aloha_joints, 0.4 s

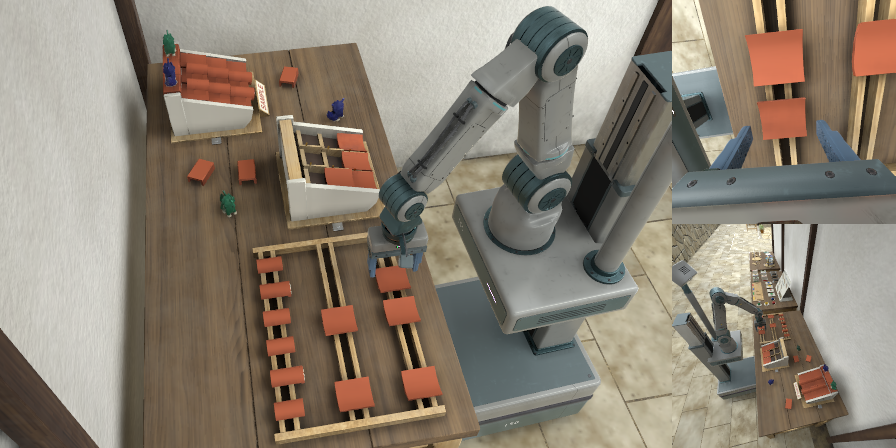R joints -9 8 6 131 -1 41 110, 397 90 68, 0 0 -100, 100 -6 0, 80. Torso joints 410. Base. Camera 690 795 1169, -14 -60 -79, -97 23 1
[-0.161, 0.138, 0.105, 2.289, -0.022, 0.712, 1.915, 0.73, 0.410, 0.000, 0.000, 0.000]

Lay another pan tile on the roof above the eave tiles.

[-0.168, 0.153, 0.109, 2.296, -0.021, 0.689, 1.924, 0.73, 0.410, 0.000, 0.000, 0.000]
